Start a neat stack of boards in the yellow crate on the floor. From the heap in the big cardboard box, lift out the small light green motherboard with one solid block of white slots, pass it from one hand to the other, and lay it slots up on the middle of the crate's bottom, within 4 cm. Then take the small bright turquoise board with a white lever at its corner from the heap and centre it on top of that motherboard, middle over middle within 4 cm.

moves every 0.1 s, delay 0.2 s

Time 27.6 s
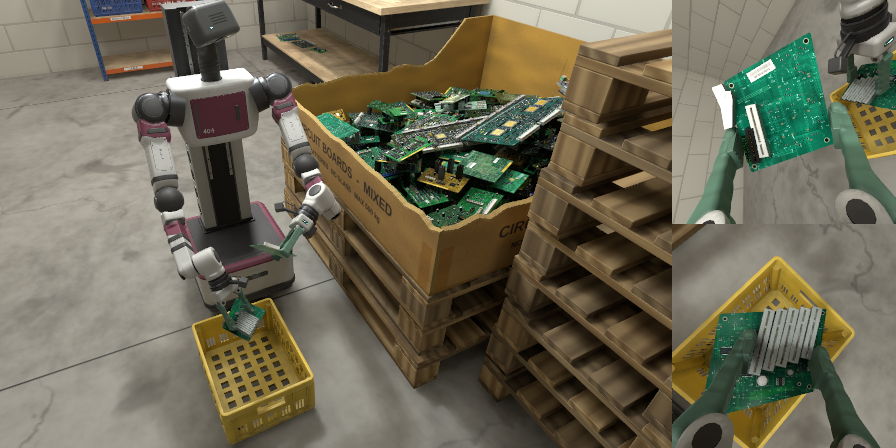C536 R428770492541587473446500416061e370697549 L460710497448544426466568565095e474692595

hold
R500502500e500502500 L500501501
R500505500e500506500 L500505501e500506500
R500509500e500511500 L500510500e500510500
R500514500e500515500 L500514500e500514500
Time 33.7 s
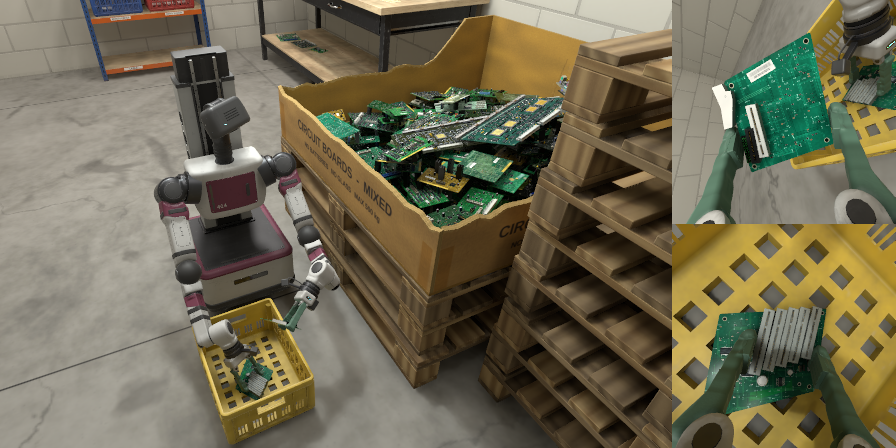C536 R428848492542587473446500416061e372770547 L460785497448544426466568565095e474767595

hold
R500500500
hold
hold
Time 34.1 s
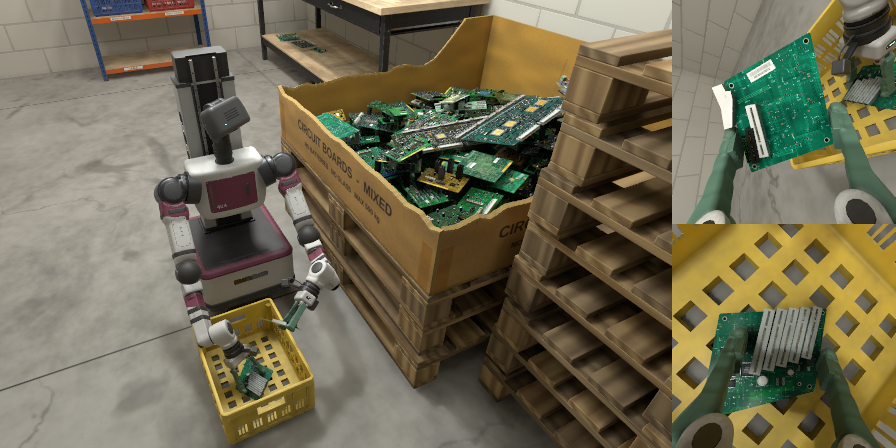C536 R428848492542587473446500416084e372770547 L460785497448544427466568565095e474767595

R501492500
R501480500
R499465500
R499451500
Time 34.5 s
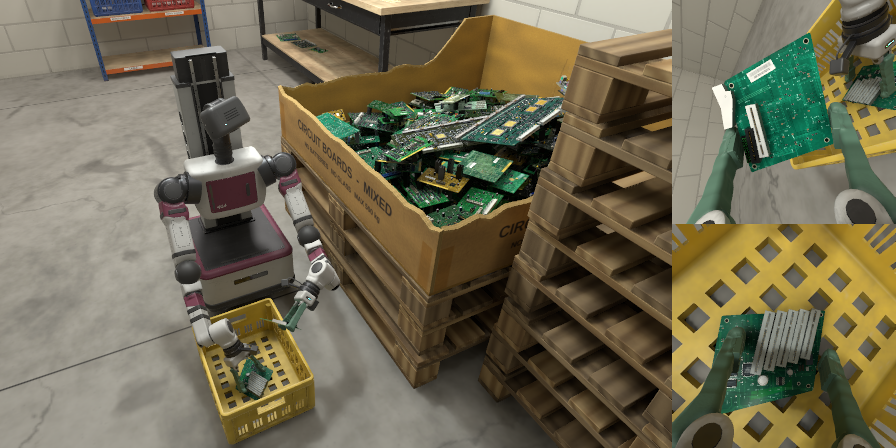C536 R429844492542587473446500416084e370773549 L460785497448544427466568565095e474767595

R499443500
R499441500501500500500
R494442497504499496500
R488443493507498491494
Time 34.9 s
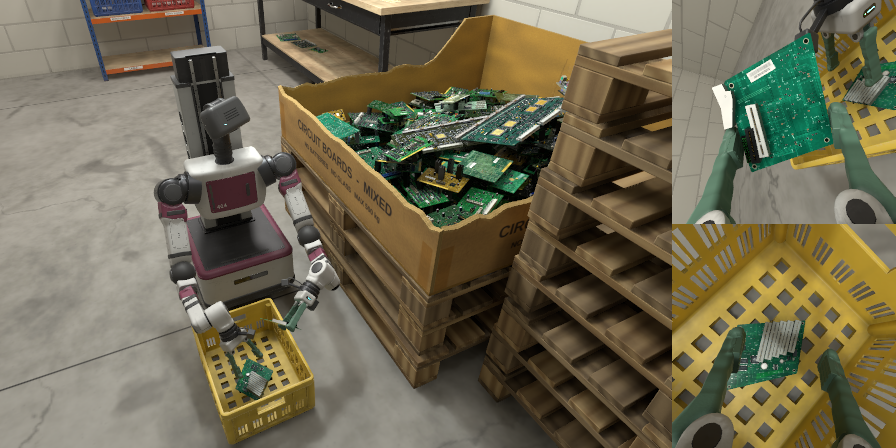C536 R428820492542587473445500416084e364775551 L460785497448544427466568565095e474767595

R486449492510497487500
R489455493511496485478
R494466496510496486500
R500476498507498489470
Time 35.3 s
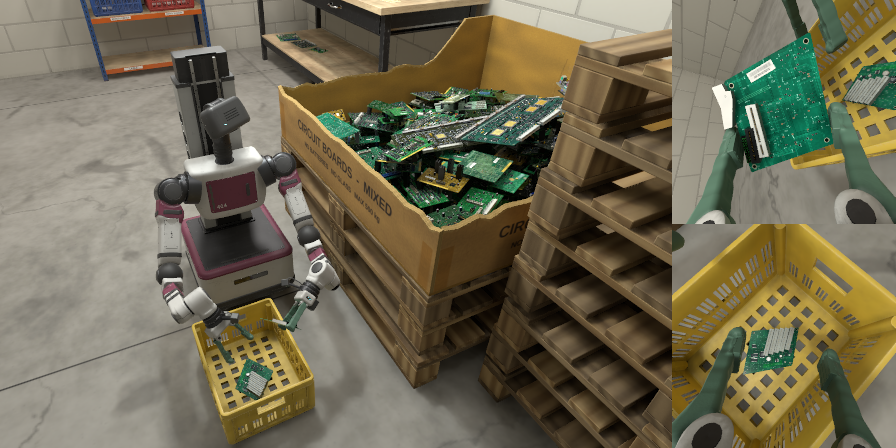C536 R422798489557581486450520416077e354768542 L460785497448544427466568565095e474767595

R503482500505499492500
R504483501505498493474
R507482503505498493500
R510481504506498492500
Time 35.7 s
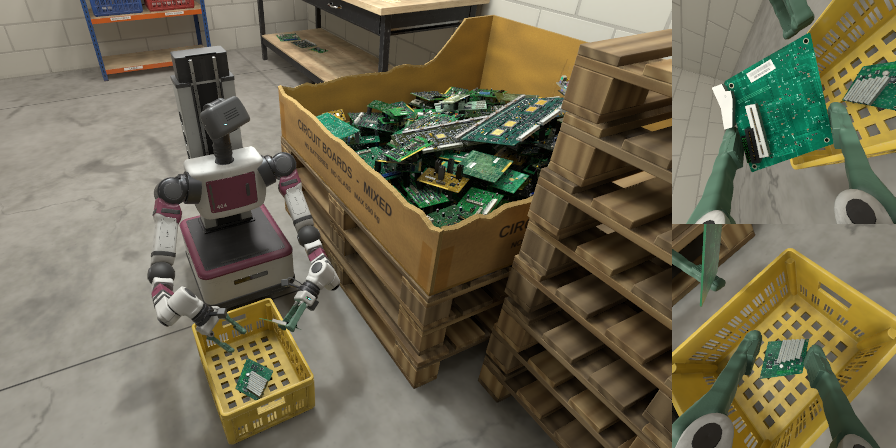C536 R423789489568574495456534417042e352764538 L460785497448544427466568565095e474767595

R519472508508498489500
R530463514510497485500
R531466515509497486500
R524477511507498490500
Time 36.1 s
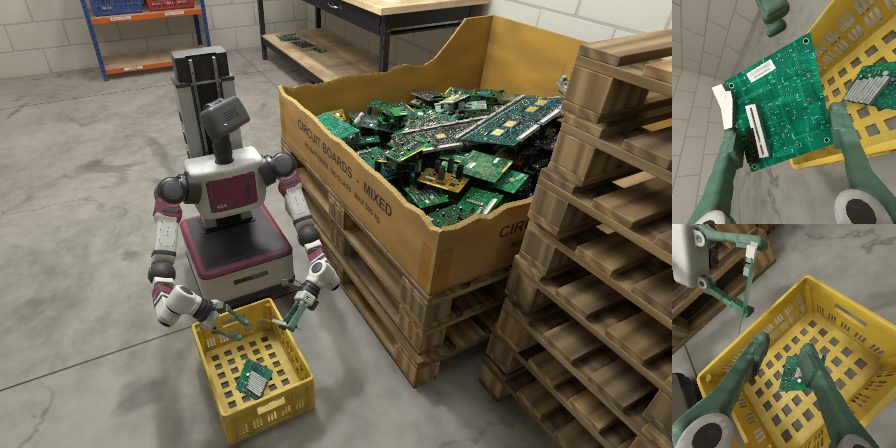C536 R432776493579561506467551421034e356762536 L460785497448544427466568565095e474767595

R515487506504499494500
R506495503
hold
hold
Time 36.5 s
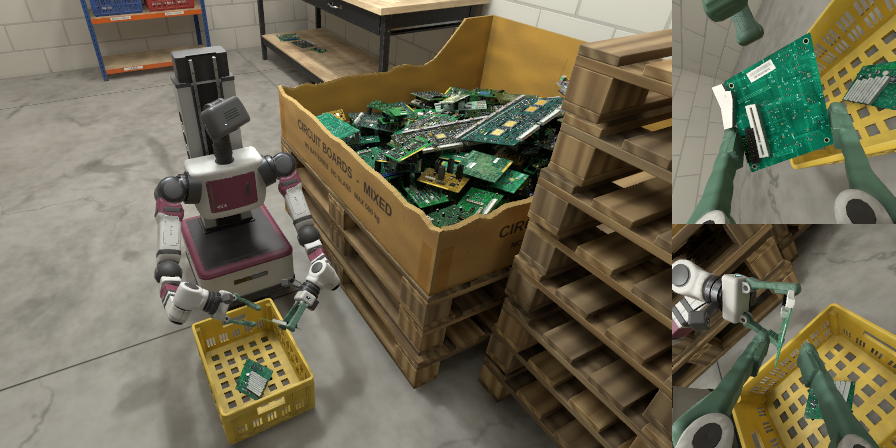C536 R439770497584553511473559424034e360761536 L460785497448544427466568565095e474767595

R505504500
R511508501
R516510502
R519511502
R519511502
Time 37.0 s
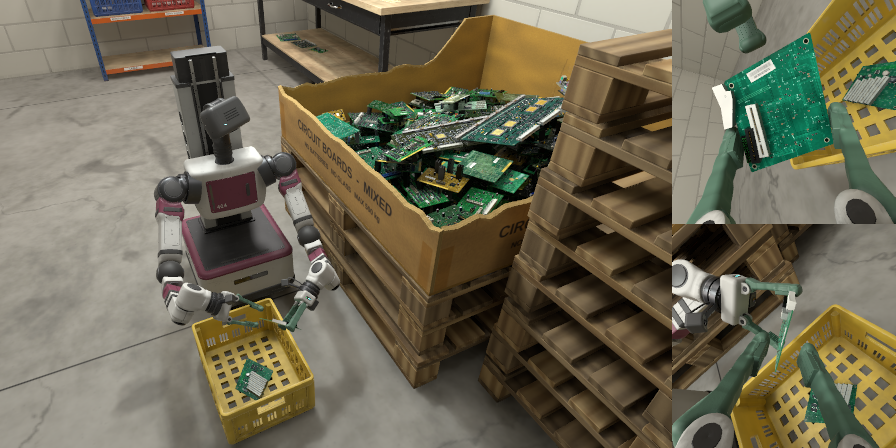C536 R442772497584553512473559424034e364762537 L460785497448544427466568565095e474767595

R516510502
R512507501
R508505501
hold
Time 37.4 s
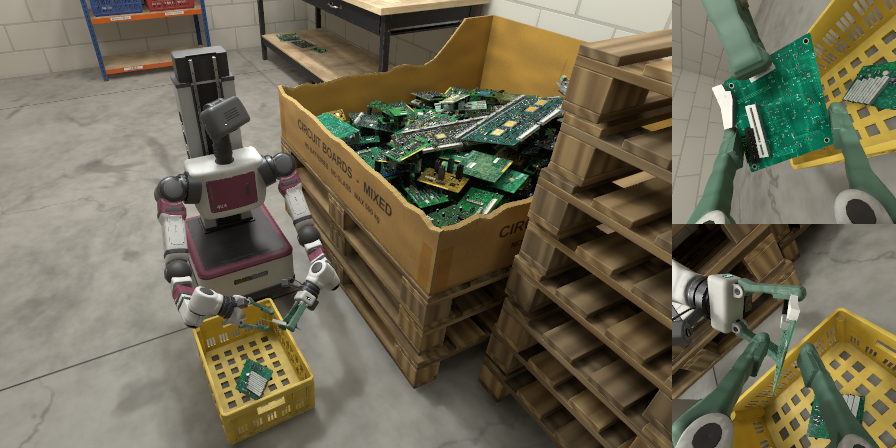C536 R450777498584553512474559424034e369762538 L460785497448544427466568565095e474767595

R501500500
R500500500500499500466
hold
hold
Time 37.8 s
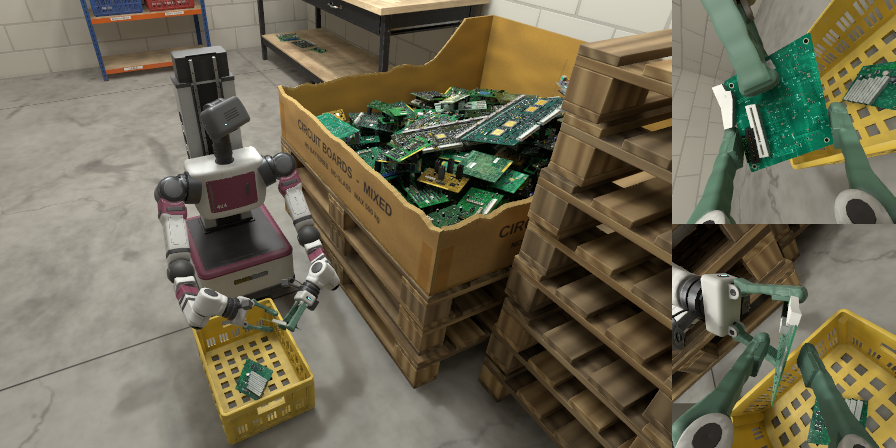C536 R451777498584553512474559424034e370761538 L460785497448544427466568565095e474767595

hold
hold
hold
hold
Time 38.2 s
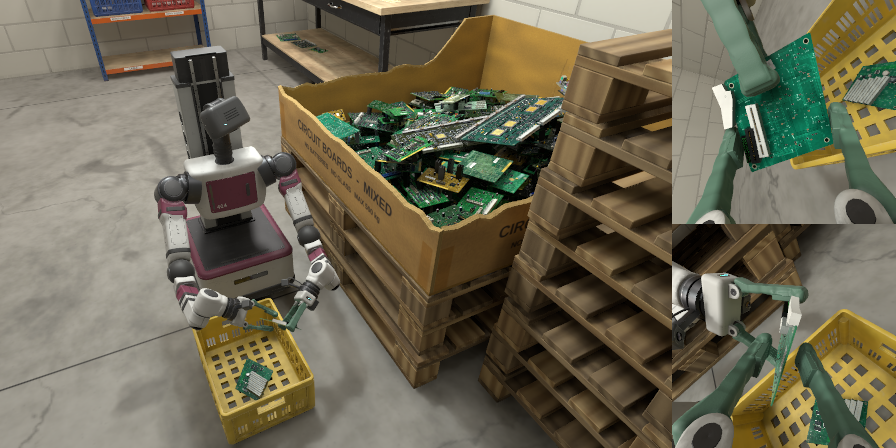C536 R451778498584553512474559424021e370761538 L460785497448544427466568565095e474767595

hold
hold
hold
hold
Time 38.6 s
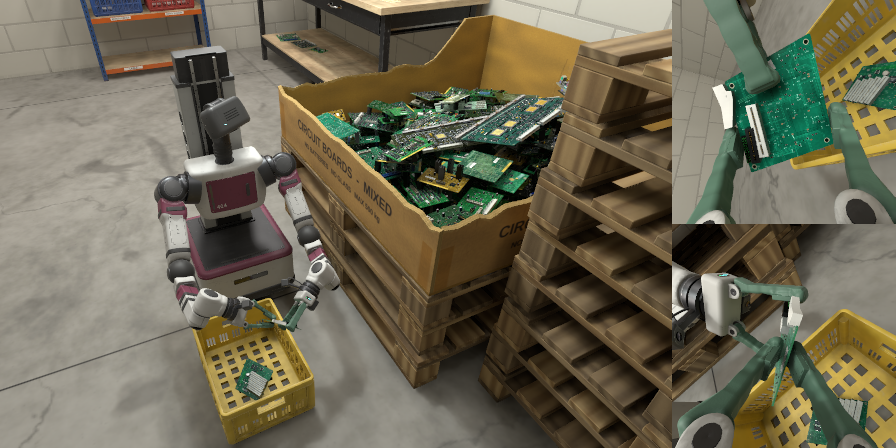C536 R451778498584553512474559424005e370761538 L460785497448544427466568565095e474767595

hold
L500500500500500500510
hold
hold
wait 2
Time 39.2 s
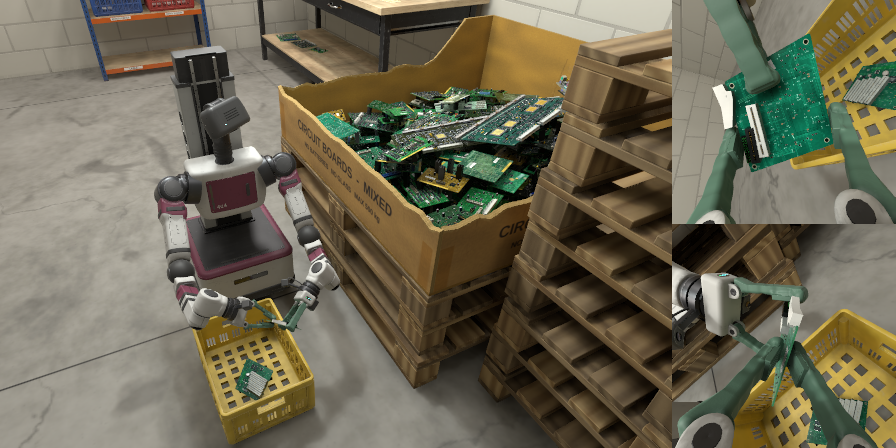C536 R451778498584553512474559424004e370761538 L460785497448544427466568565098e474767595

R500499500
L502498503
L505495507
L510492513
L514489519
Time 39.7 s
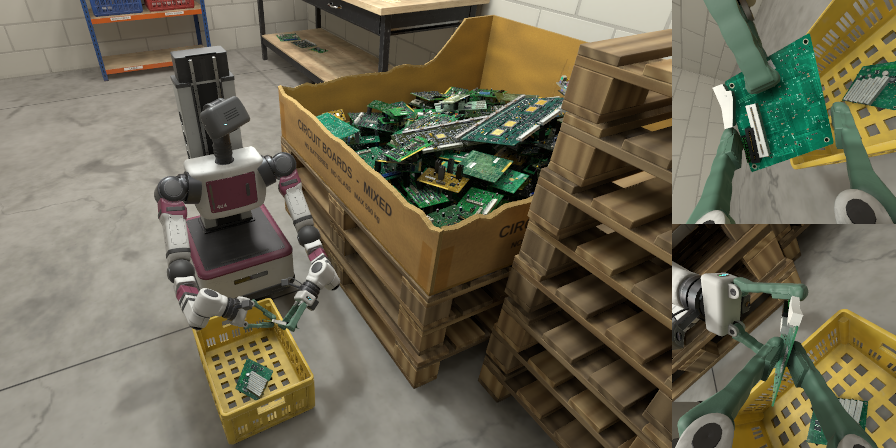C536 R451778498584553512474559424004e370761538 L460784498448544427466568565100e475768596

R500500500497499500500 L514488519
R499501500492496500500 L511491515
R497503500485492500500 L506494510
R495504500478487500500
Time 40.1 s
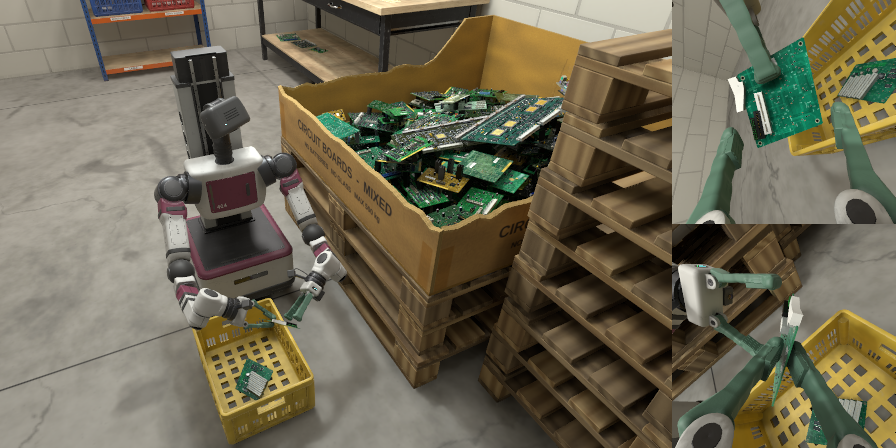C536 R451778498584553512475556421004e370761538 L466779505449544426466568565100e480770602

R494504500473484500500
R495505500472484500500
R495505500472484500500
R494505499472483500500
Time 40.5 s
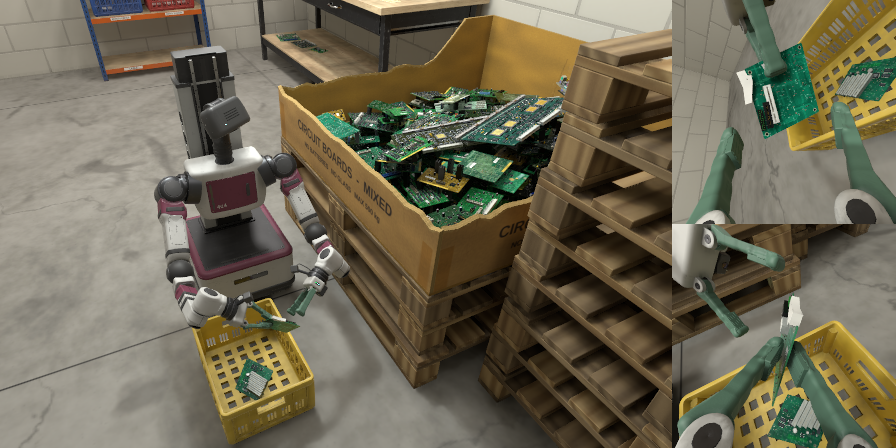C536 R449779498582556509494525403004e368763539 L467779507449544427466568565100e480770603

R494505499472482501500
R495505500472482501500
R495505500472482501500
R494505500473482502500
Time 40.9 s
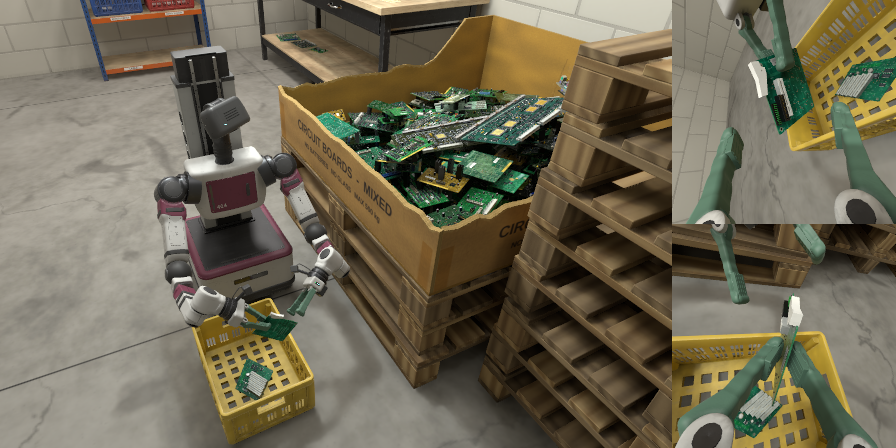C536 R447782498580560506520483404004e367765540 L467778507448544427466568565100e480770603

R494504500473482502500
R495504499473481502500
R495505499473481503500
R494505500473481503500
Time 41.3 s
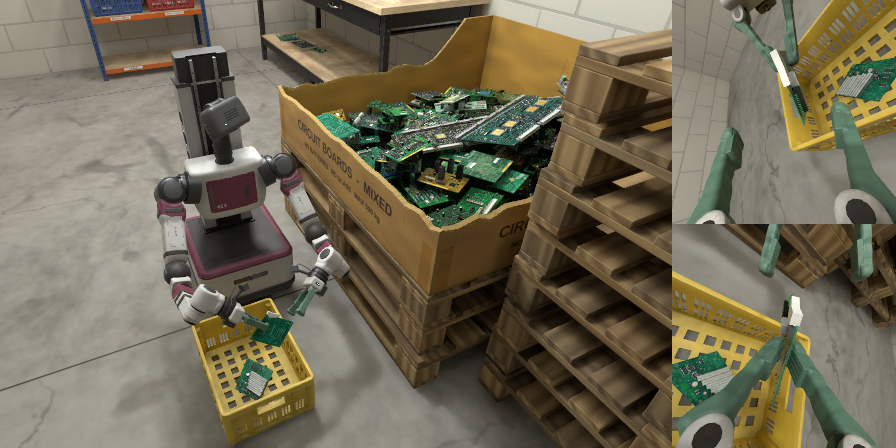C536 R444784498578563502545447428004e365766541 L467778507448544427466568565100e480770603

R494505500474481503500
R495505500474480504500
R495505500474480504500
R495505500474480504500
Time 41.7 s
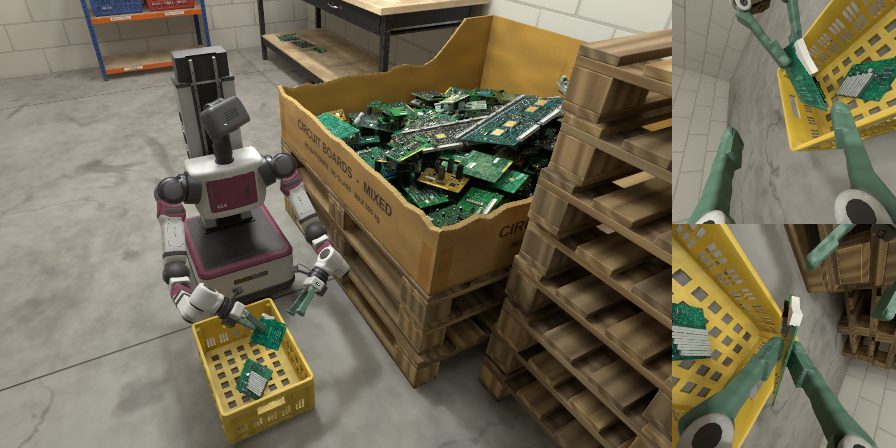C536 R442786497575566497563428471004e363768542 L467778507448544427466568565100e480770603

R494505500474480505500
R494505500474480505500
R494505499475479505500
R495504499475479506500
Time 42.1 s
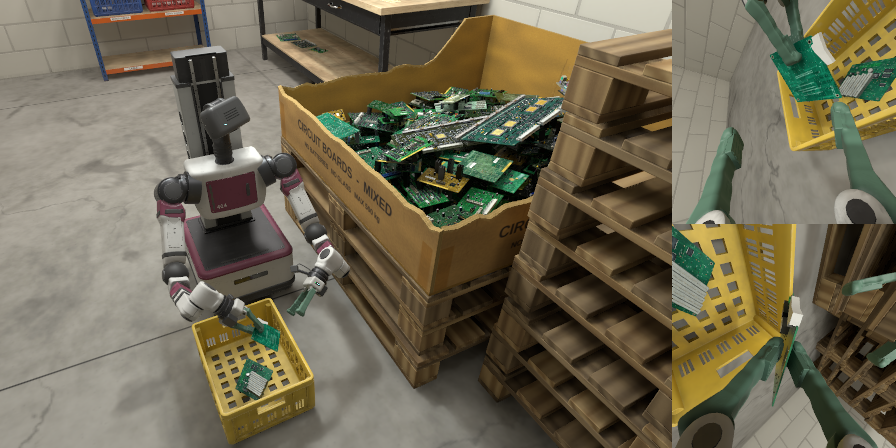C536 R439789497572569493569431521004e362770544 L467778507448544427466568565100e480770603

R495504500475480507500
R494505500475479507500
R494505500476479507500
R495504499476479507500
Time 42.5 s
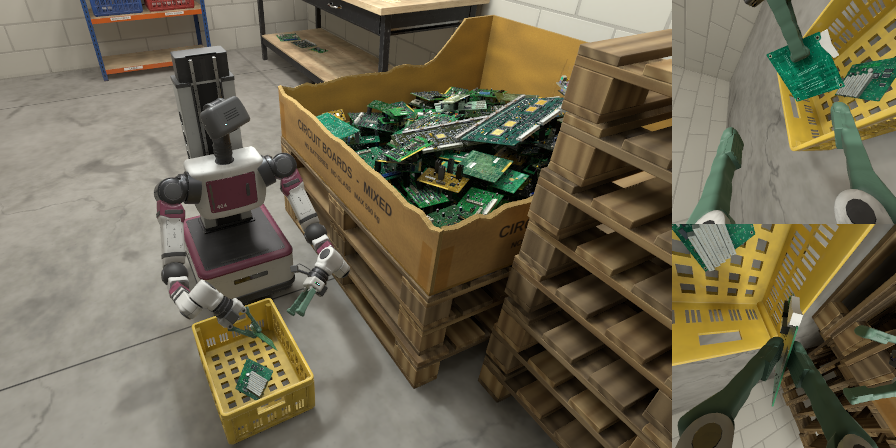C536 R437791497568572487561454565004e360771545 L467778507448544427466568565100e480770603

R495505499476478508500
R494505500477478508500
R494505500477479508500
R494505499476479509500
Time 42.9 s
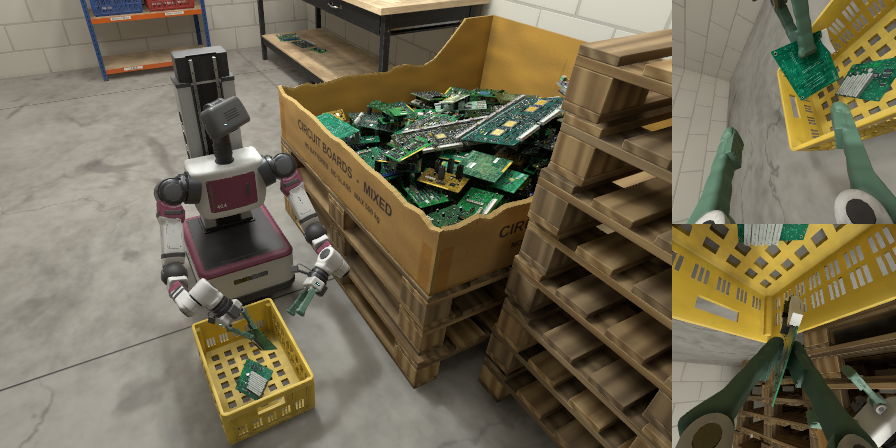C536 R434793497565574483537489592004e359773547 L467778507448544427466568565100e480770603

R495505500477478509500
R495504500477478510500
R494504499477478510500
R494505499478478510500
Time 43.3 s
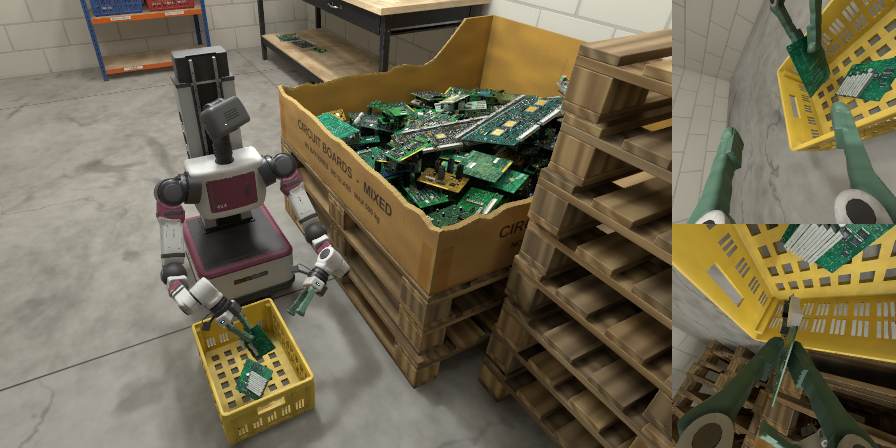C536 R432796497562575477504527596004e358775550 L467778507448544427466568565100e480770603

R495505499478478511500
R495504500478478512500
R494507500479479512500
R494510499480480511500
